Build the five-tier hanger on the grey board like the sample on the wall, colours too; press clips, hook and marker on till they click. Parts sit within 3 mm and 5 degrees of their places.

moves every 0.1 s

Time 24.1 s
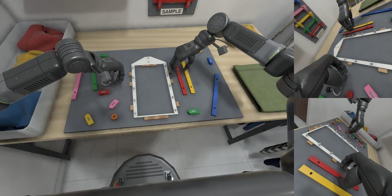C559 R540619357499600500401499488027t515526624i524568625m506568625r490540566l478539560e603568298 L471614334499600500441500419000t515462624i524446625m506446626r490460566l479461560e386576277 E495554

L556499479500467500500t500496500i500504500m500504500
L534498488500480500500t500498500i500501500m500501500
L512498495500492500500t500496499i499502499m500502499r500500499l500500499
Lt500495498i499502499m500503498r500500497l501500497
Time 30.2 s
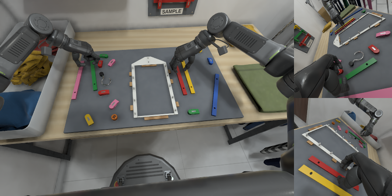C559 R540619357499600500401499488027t515526624i524568625m506568625r490540566l478539560e603568297 L431618361500600500404500472015t517474606i517432607m506457574r490460566l479461560e391574283 E495554

L500506500
L501513500
L501521500
L501523499
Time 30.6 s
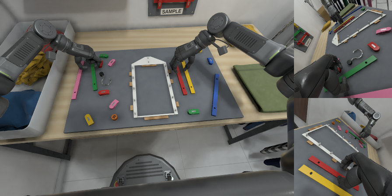C559 R540619357499600500401499488027t515526624i524568625m506568625r490540566l478539560e603568297 L432624362500600500404500472015t517474606i517432607m506457574r490460566l479461560e392576283 E495554

L500523499
L500518499t500497500i500502500
L500512499t500495500i500505500
L500507499
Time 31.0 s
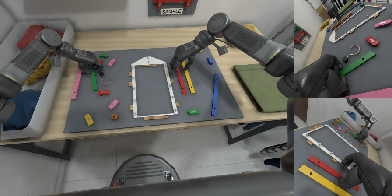C559 R540619357499600500401499488027t515526624i524568625m506568625r490540566l478539560e603568297 L432631362500600500404500472010t517471606i517435607m506457574r490460566l479461560e394579283 E495554

Li501505500
Li501505500
Lt501498500
Li500505500
Lt501500500i500501500
L499500498t500498498i500503498m500500498r500499498l500500499
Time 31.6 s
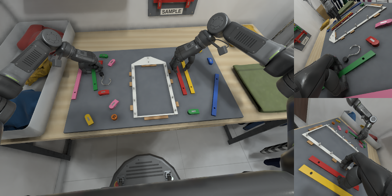C559 R540619357499600500401499488027t515526624i524568625m506568625r490540566l478539560e603568298 L432631362500600500404500472006t517469607i518439608m506457574r490460566l479461560e394580283 E495554

L498495498t501495497i501505497m500500497r500500497l500500497e497495500
L498487498t500495497m500500497l501500497e496491500
L498476499t500494498i501507498m500500497r500500497
L501471498m500500497r500500497l501499497
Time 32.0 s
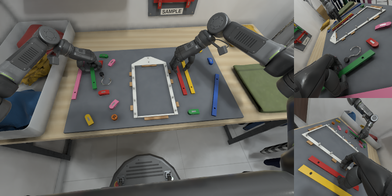C559 R540619357499600500401499488027t515526624i524568625m506568625r490540566l478539560e603568297 L431627362500600500404500472005t518468606i518439607m506457571r490460563l479461557e392577283 E495554

L507474495500497500500m500500497
R500499499 L516479491500492500500m500500497r500500497
L530489483500484500500m500500497r500500497l500500498
L543496475500477500500
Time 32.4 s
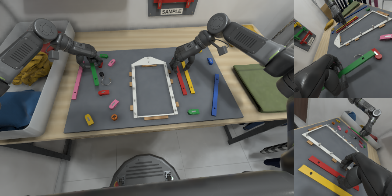C559 R540619357499600500401499488027t515526624i524568625m506568625r490540566l478539560e603568297 L437619358499600500408500461005t517468606i518439608m506457567r491460560l479460554e388575279 E495554

L552499470500473500500i501507496m500500497r499499498l500500498
L556498469500472499500
L557498469500472499500
L558499468500471499500m500499498r500499499l500499499
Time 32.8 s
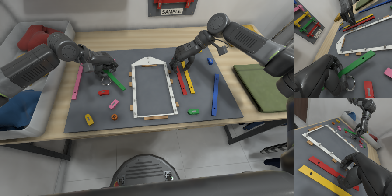C559 R540619357499600500401499488027t515526624i524568625m506568625r490540566l478539560e603568298 L456619348499600500425499433005t517468606i518439608m506457564r490459558l479460552e386577276 E495554

L559499468500469499500
L561499467500468500500
L563498466500466500500m500499500r500499499l500499499e555519534
L563498466500466500500e568518535
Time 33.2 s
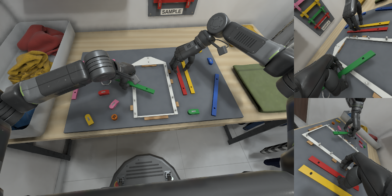C559 R540619357499600500401499488027t515526624i524568625m506568625r490540566l478539560e603568298 L483619333500600499465499406006t517468606i518439608m506455563r490459557l478459551e400584286 E495554

L559498468501468499500e575517530
L553499471500472500500e573509523
L538502478500479500500e556499517
L524504486500486500500e536491512
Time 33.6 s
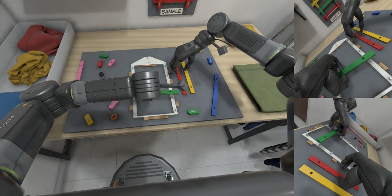C559 R540619357499600500401499488027t515526624i524568625m506568625r490540566l478539560e602568298 L505619322500600500503500400006t517468606i518439608m506455563r490458556l478458551e427587296 E495554

L509508494e515492507
L502508498e504494503
L499506499500500500500e500497501
hold
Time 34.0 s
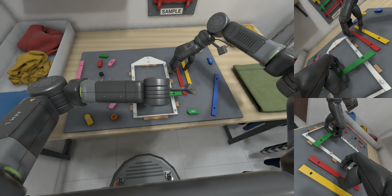C559 R539619357499600500401499488027t515526624i524568625m506568625r490540566l478539560e603568298 L507622320500600500509500400006t517468606i518439608m506455563r490458556l478458551e431585298 E495554

hold
hold
hold
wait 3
L498499499
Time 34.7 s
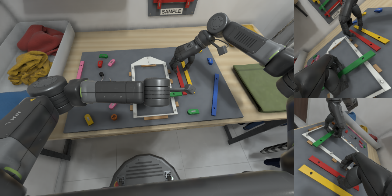C559 R540619357499600500401499488027t515526624i524568625m506568625r490540566l478539560e603568298 L507623320500600500509500400006t517468606i518439608m506455563r490458556l478458551e431585298 E495554

hold
hold
hold
L500502499502500500500
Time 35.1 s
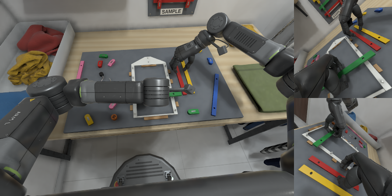C559 R540619357499600500401499488027t515526624i524568625m506568625r490540566l478539560e603568298 L507623321500600500509500400006t517468606i518439608m506455563r490458556l478458551e430585298 E495554

L500504500503500500500
L500505500503500500500
L499504499
L499503499
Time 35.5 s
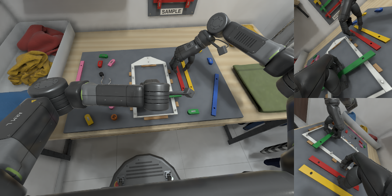C559 R540619357499600500401499488027t515526624i524568625m506568625r490540566l478539560e603568298 L507625321500600503509503400006t517468606i518439608m506455563r490458556l478458551e430586297 E495554

L499502499
L499502499
hold
hold
hold
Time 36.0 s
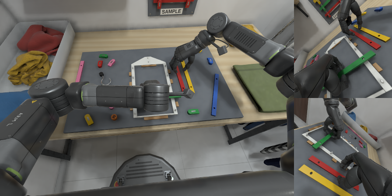C559 R540619357499600500401499488027t515526624i524568625m506568625r490540566l478539560e603568298 L507626321500600503509503400006t517468606i518439608m506455563r490458556l478458551e430587297 E495554

R500504499 L499502499t499496498i501506496r500499499
R500510499501501499500 L499505499t499497499i501504498
R500515499 L499506499t500499499i500502499r499500500
R499516499t500502500i500499500m500498500 L499504499t500501500i500499500r500501501
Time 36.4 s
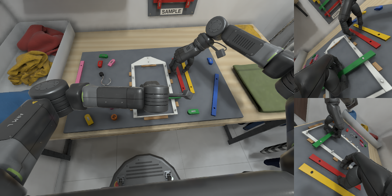C559 R540623357500600501401500489027t515526624i524568625m506568625r490540566l478539560e603569297 L507628321500600503509503400006t517468607i518439608m506455563r490457556l478458551e430588296 E495554

R499513499t500504500i500497500m500496500 L499502499
R499508499m500496500 Lt500503500i500498500
R499504499t500503500i500496500m500496500 Lt500503500i500498500
Rt500503500i500496500m500496500 L499498499t500506501i499494500m500501502r500500501l500501501
